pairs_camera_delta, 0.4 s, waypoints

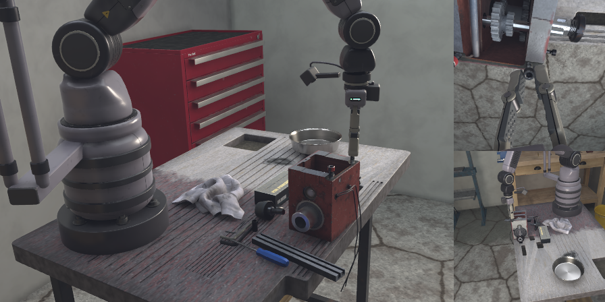R 223 -11 849, 5 94 35, 26 -35 90, 11. Camera 441, -6 -94 -34

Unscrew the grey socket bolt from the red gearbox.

position x=+0 y=+0 z=+0 rotation rx=+1.4 ry=+23.4 rz=+8.4 grip=+15
